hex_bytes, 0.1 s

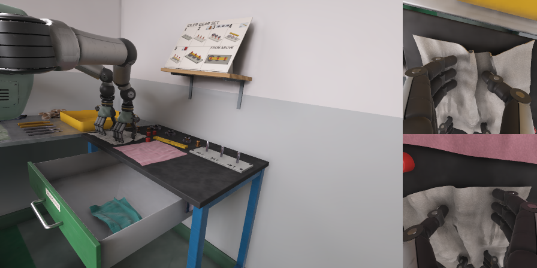R -364 346 1066, -1 100 -2, -53 -2 -85, 71, tips 0 -45 145, 23 44 147, 0 43 146, -23 44 147. L -504 346 1150, -1 100 -1, 54 1 84, 41, tips 0 28 144, 23 -29 146, 0 -30 146, -23 -29 146. Base. Camera 1153, 3 25 97, 99 -11 0

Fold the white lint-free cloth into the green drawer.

80080080080080080071A8008008008008008008008008008008008008008008008008008009CA80081E80C8007F17F78008008008007F180B800800800
